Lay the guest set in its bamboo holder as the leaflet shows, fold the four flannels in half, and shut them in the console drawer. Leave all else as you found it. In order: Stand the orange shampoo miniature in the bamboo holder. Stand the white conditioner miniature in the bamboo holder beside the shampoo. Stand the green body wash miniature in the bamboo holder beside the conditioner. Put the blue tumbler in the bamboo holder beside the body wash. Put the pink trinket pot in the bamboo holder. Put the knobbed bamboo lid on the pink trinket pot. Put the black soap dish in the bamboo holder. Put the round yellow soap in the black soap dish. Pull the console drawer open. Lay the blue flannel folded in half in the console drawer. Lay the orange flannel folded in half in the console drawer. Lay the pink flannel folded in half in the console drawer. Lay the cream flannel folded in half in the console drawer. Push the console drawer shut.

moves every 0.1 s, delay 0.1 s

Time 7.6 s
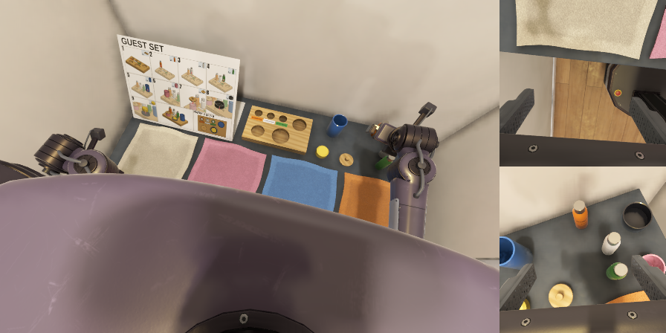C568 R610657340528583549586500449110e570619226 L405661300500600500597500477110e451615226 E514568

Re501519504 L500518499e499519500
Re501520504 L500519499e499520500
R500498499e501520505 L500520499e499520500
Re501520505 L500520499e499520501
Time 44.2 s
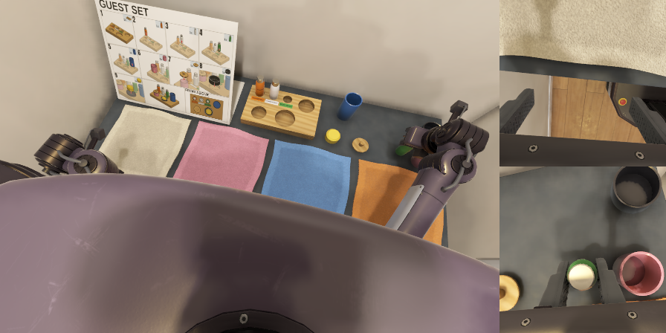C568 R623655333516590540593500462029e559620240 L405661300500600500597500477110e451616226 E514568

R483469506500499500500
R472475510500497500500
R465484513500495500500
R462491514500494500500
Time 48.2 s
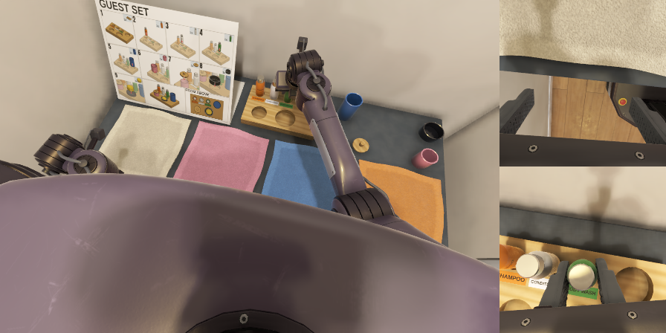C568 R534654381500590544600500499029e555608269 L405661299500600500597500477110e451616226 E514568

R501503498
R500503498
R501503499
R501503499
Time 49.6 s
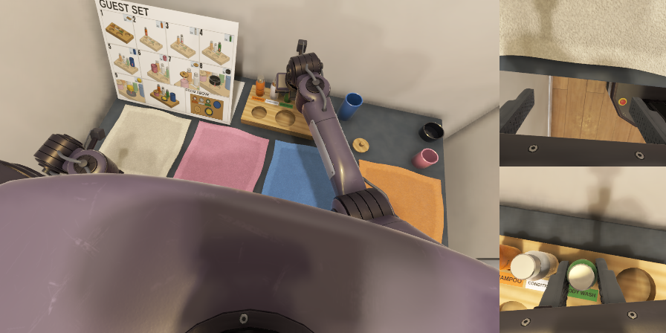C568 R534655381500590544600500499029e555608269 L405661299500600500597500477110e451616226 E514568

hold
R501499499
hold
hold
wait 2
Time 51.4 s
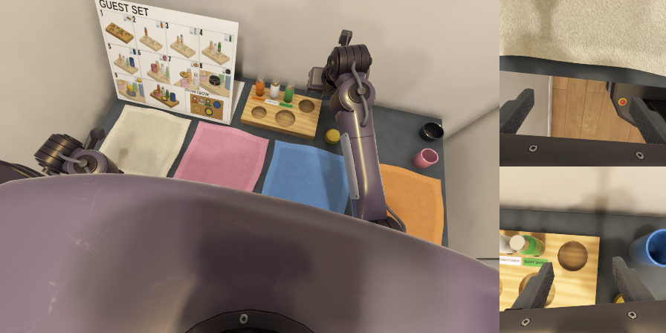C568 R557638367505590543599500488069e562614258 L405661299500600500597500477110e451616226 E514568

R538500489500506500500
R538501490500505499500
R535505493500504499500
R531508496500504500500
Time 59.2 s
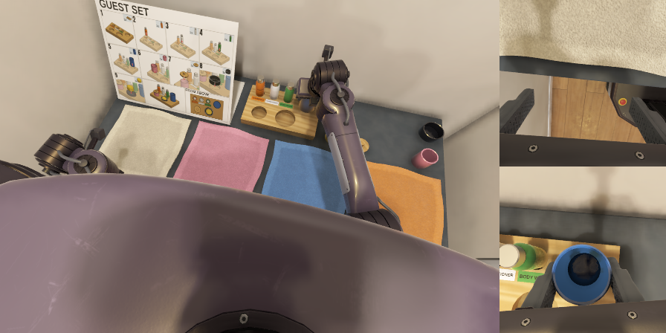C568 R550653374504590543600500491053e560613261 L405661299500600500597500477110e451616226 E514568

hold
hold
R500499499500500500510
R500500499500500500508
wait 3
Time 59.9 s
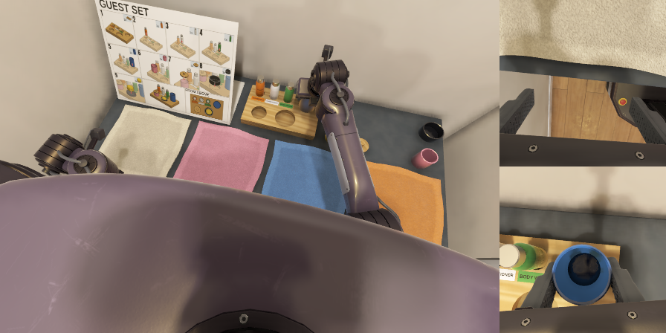C568 R550653374504590543600500491060e560613261 L405661299500600500597500477110e451616226 E514568

hold
hold
hold
R501492495
R500483491
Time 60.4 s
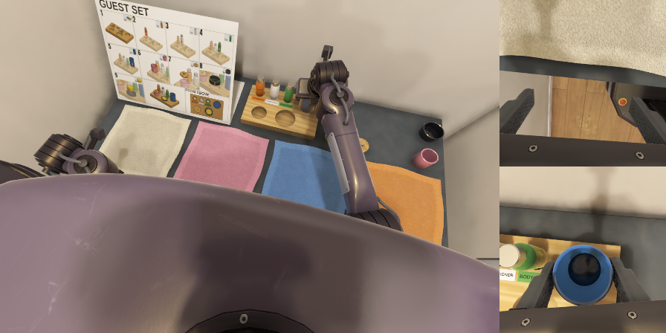C568 R550653374504590543600500491061e560613261 L405661299500600500597500477110e451616226 E514568

R500476487
R502472484
R510472480
R518476476
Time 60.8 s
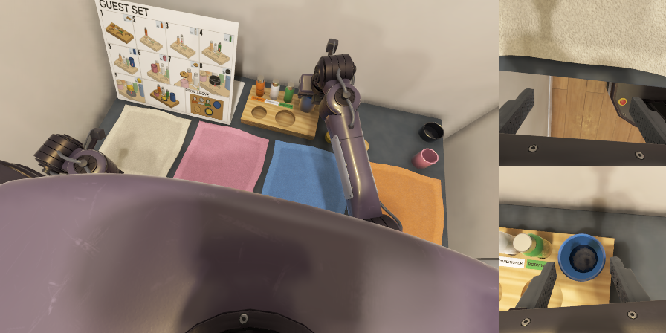C568 R550644369504590544600500491061e562614258 L405661299500600500597500477110e451616226 E514568

R526486475499501500500
R533494476499504500500
R535499477499505500500
R535501477498505500504
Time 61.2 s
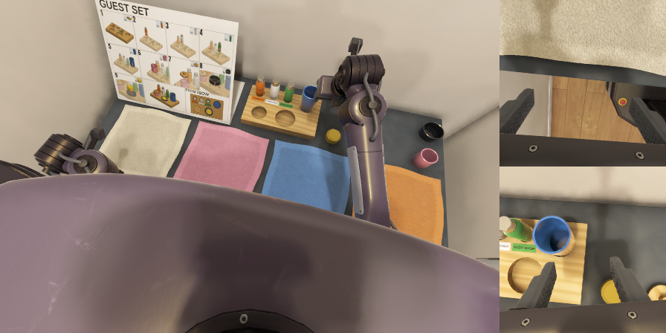C568 R561637359505590543599500489061e563617250 L405661299500600500597500477110e451616226 E514568

R536501477498505501500
R536501478498506501506
R536502479498506500500
R537502479499506500500
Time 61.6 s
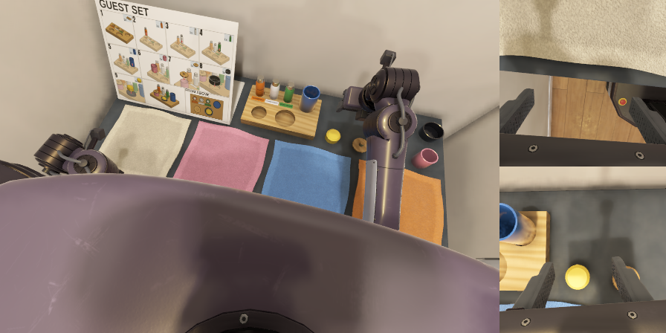C568 R577638349507591540598500481067e563619243 L405661300500600500597500477110e451616226 E514568

R537502480499505500500
R536502480498505500504
R536502481498506500500
R537502481499506500503
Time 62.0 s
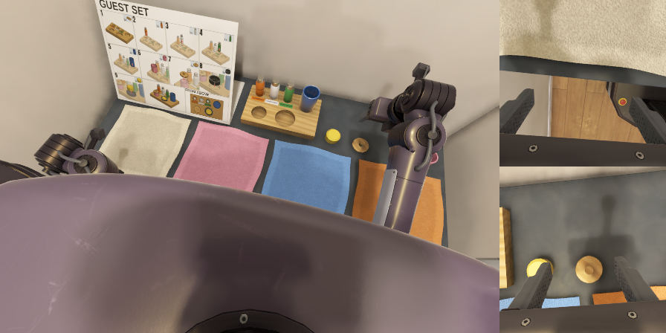C568 R593639341510592537596500473071e562620240 L405661300500600500597500477110e451616226 E514568

R538502481499505500500
R537502481498505501500
R537503481498506501500
R537503481499506500500
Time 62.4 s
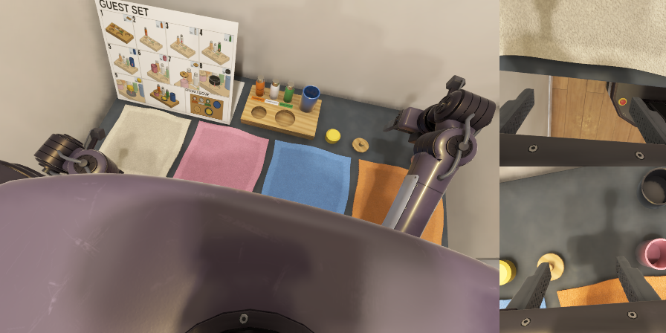C568 R610640333512593534594500465074e561620241 L405661300500600500597500477110e451616226 E514568

R537504481499504500500
R536507482499503500500
R531512485
R527516489
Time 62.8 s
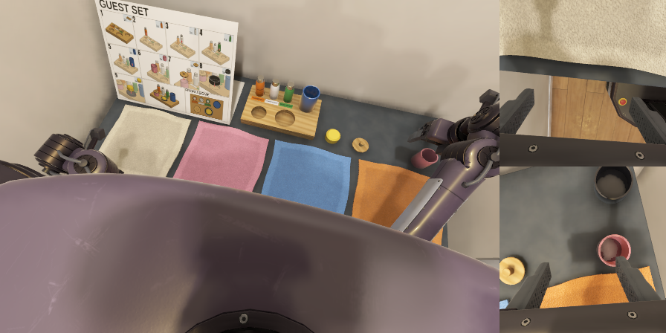C568 R627643325514594531591501459074e562619243 L405661300500600500597500477110e451616226 E514568

R520516493
R513513495
R506507496
hold
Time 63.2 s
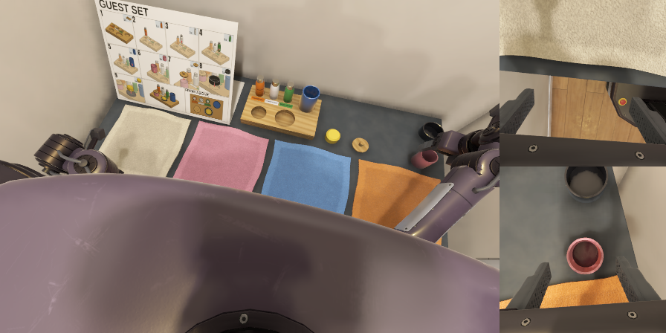C568 R636650322514594531591500458074e563619245 L405661300500600500597500477110e451616226 E514568

hold
hold
R501507502
R502515504
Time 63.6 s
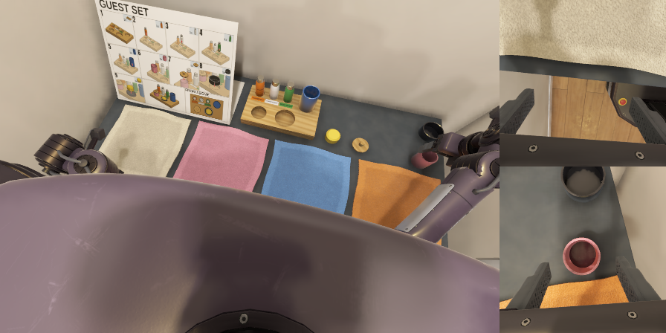C568 R636650321514594531591500458074e563619245 L405661300500600500597500477110e451616226 E514568

R502517505
R501516505
R501516505
R502515504
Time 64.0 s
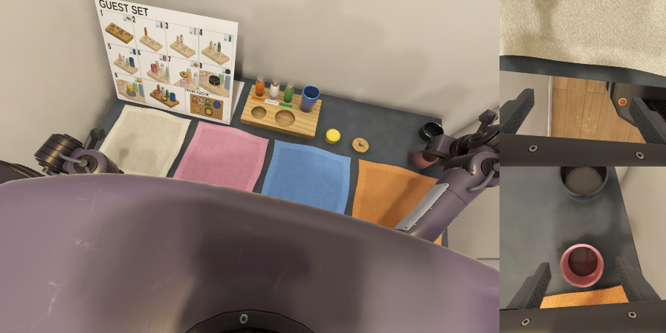C568 R637658324514594531591500458074e564618245 L405661300500600500597500477110e451616226 E514568

R501508502
R500502500
hold
hold
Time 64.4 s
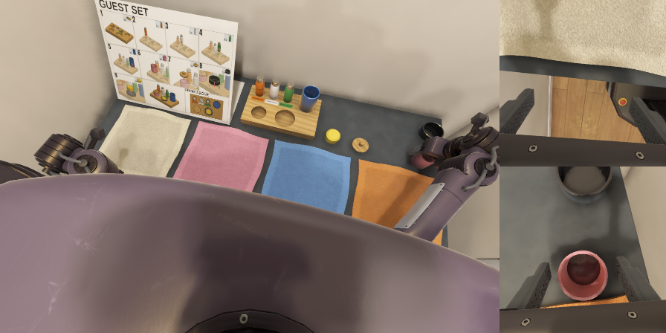C568 R638662325514594531591500458074e565618246 L405661300500600500597500477110e451616226 E514568

R500499499500500499495
hold
hold
hold
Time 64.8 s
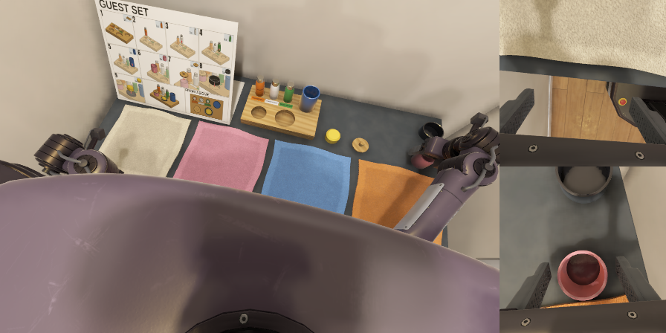C568 R638662325515594531591499458074e565618245 L405661300500600500597500477110e451616226 E514568

hold
R499499499500500500495
hold
R500499499500500500495
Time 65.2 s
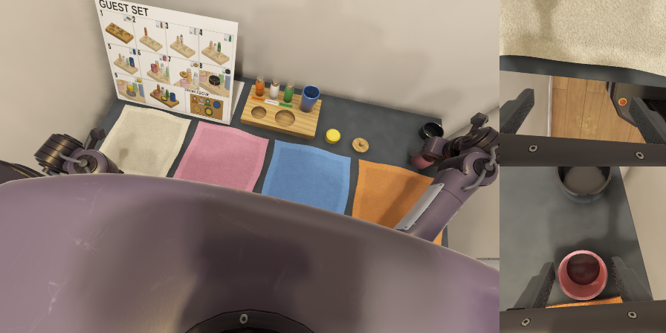C568 R638662325515594531591499458064e565618245 L405661300500600500597500477110e451616226 E514568

hold
R500499499500500500495
hold
R499499500500500500495
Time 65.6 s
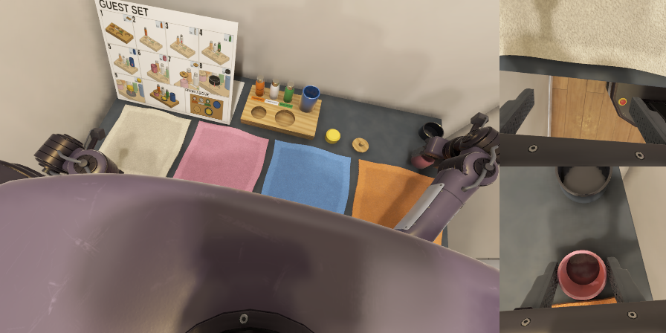C568 R638662325515594531591499458055e565618245 L405661300500600500597500477110e451616226 E514568

hold
R500500499501500500495
hold
R500500499500500500495
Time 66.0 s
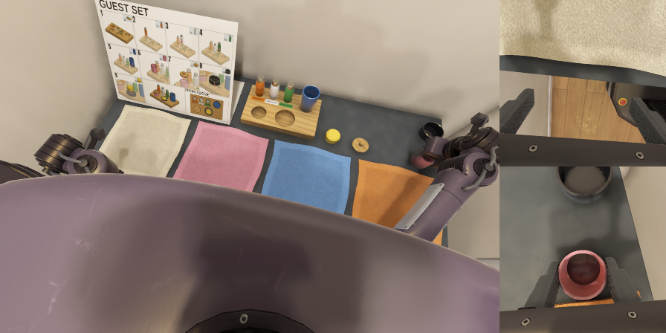C568 R638662325515594532591500458049e565618245 L405661300500600500597500477110e451616226 E514568

hold
hold
R500500499500500500504
Re506500496
Re510500494
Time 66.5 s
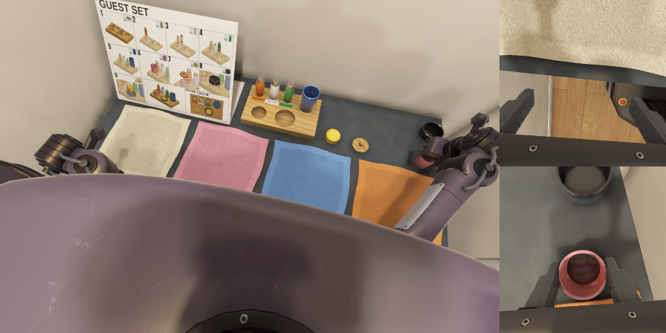C568 R638662325515594531591500458049e565618246 L405661300500600500597500477110e451616226 E514568

Re510500494
Re511500495
Re512500495
R500499499e513499495
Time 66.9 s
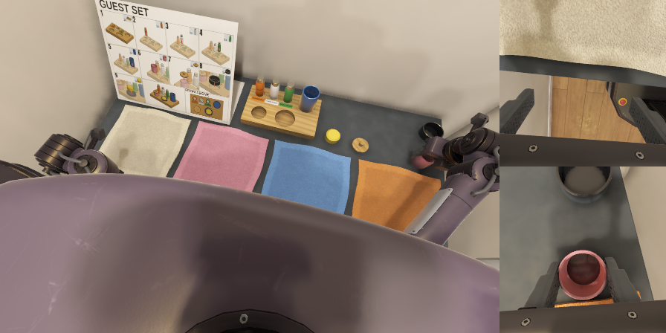C568 R638662325515594531591500458049e569618243 L405661300500600500597500477110e451616226 E514568

R500492499e507498500
R500483499
R496474501
R491468502
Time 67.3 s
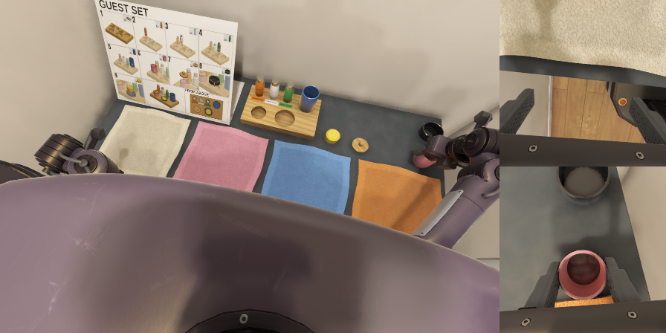C568 R638659325515594531591500458049e571618243 L405661300500600500597500477110e450616226 E514568

R479472505500499500500
R467481508500497500500
R460490509500495500500
R458494510500494500500
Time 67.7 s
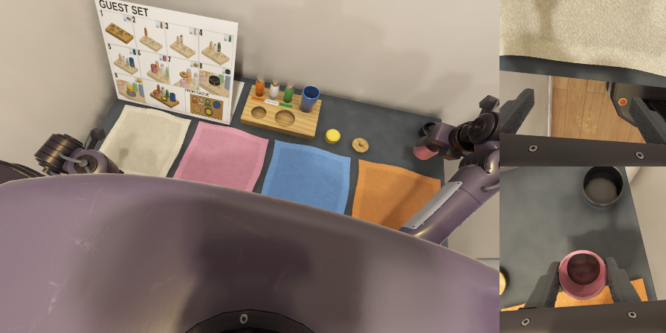C568 R629648328514594532592500460049e565618246 L405661300500600500597500477110e451616226 E514568

R458496510500493500500
R459497510500493500500
R459498511500493501500
R458498511500492501500
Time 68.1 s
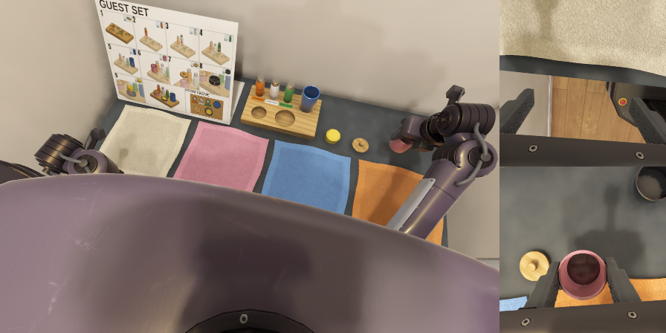C568 R611646332512594533595499469049e560619243 L405661300500600500597500477110e451616226 E514568

R458499511500492500500
R459499511500493500500
R460499512501493500500
R460499512501492500500
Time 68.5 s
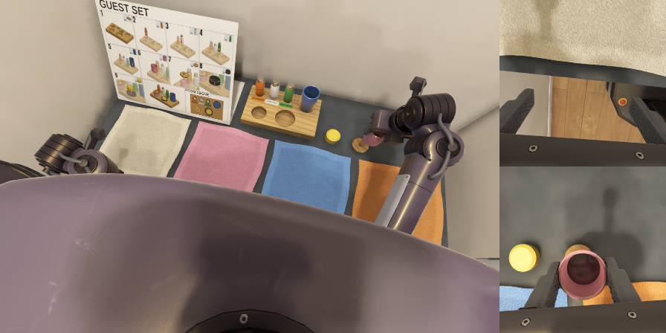C568 R592645337507594533598499480049e557620241 L405661300500600500597500477110e451616226 E514568

R459499512500492501500
R459499512500493501500
R459499512500493500500
R459499511500493500500
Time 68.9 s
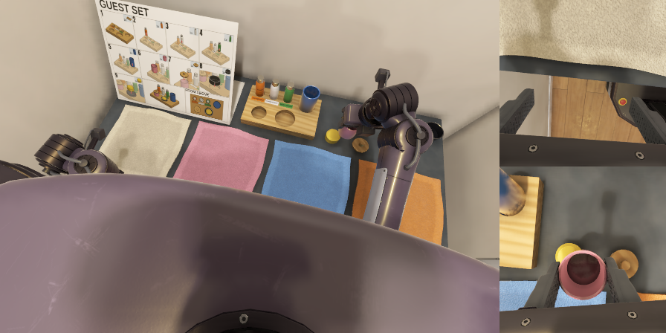C568 R573645343503594534600500492049e557620241 L405661300500600500597500477110e451616226 E514568

R459499511500493501500
R460499512501492501500
R460499512501492500500
R460500512500493500500
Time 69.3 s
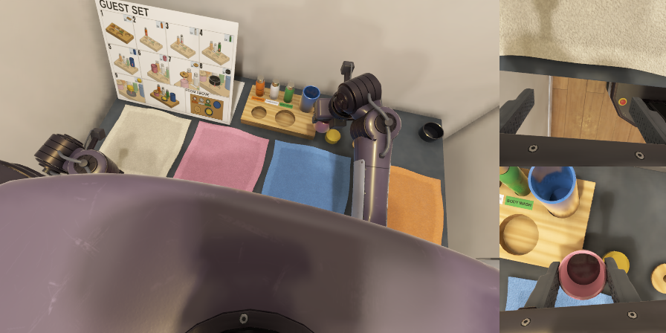C568 R555645349499594535600500503049e558619245 L405661300500600500597500477110e451616226 E514568

R460500513500493500500
R460500514500493500500
R461500515500495501500
R462501516
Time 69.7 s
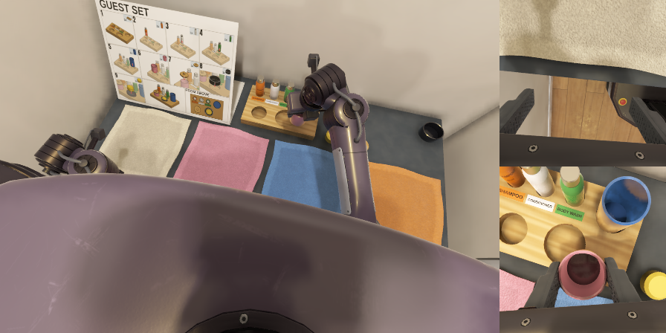C568 R537646355496594534599499514049e557617252 L405661300500600500597500477110e451616226 E514568

R462502516501499500500
R463502516
R466505515e495486526
R470508513
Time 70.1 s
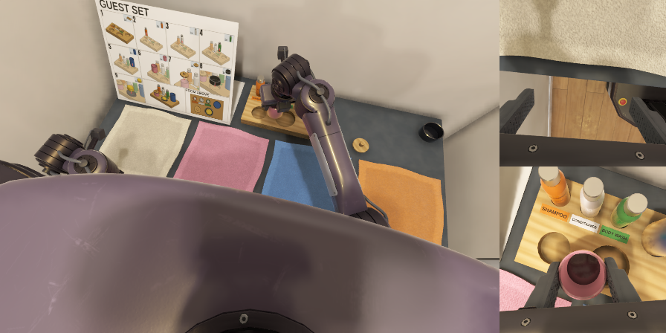C568 R519647362495594534599499517049e555612262 L405661299500600500597500477110e451616226 E514568

R479511509
R489513504
R496508501
R500502499
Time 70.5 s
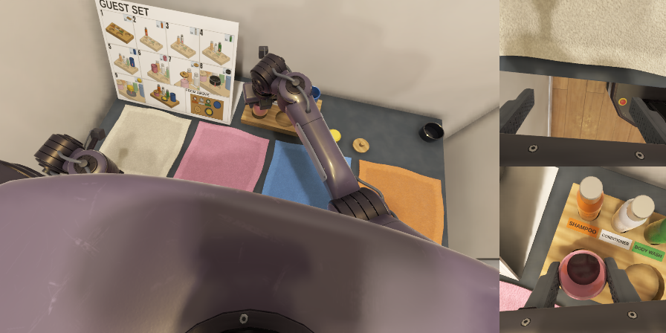C568 R509652367495594534599499517049e554608269 L405661299500600500597500477110e451616226 E514568

hold
hold
hold
R500500499
R500502498
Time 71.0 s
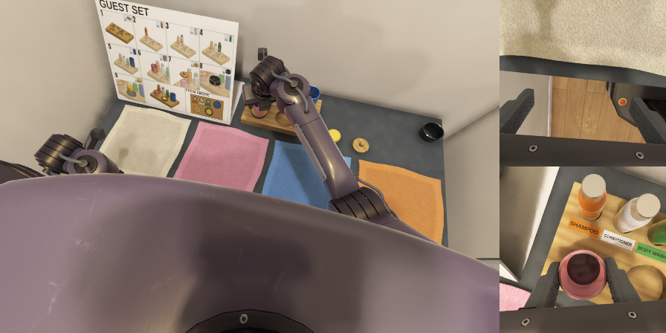C568 R509653367495594534599499517049e554608269 L405661299500600500597500477110e451616226 E514568

R500503498
R501503498
R501502499
R501503499
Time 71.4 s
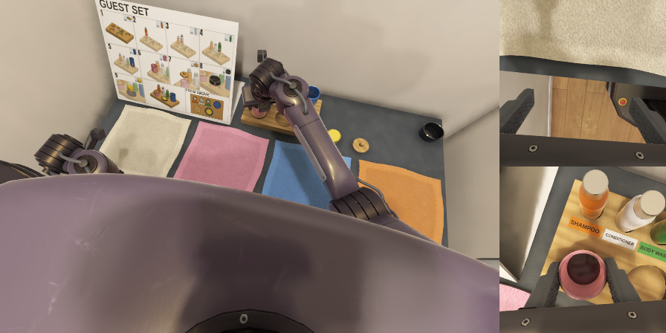C568 R509654367495594534599499517049e554608269 L405661299500600500597500477110e451616226 E514568

R500503499
R501502499
R501502499
R501503499
